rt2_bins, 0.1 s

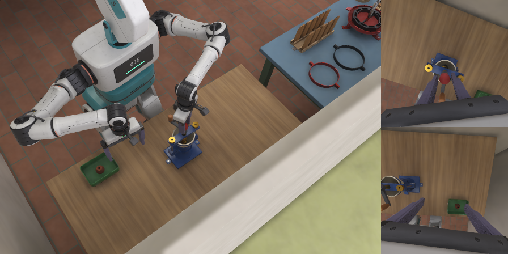R 376 -252 298, 0 0 -100, -22 -97 0, 128. L 443 4 256, 0 0 -100, 35 -94 0, 42. Base. Camera 942 -532 1546, -32 37 -87, 70 71 4

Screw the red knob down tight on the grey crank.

0 128 128 128 128 128 128 0 128 128 128 128 128 173 171 128 128 128
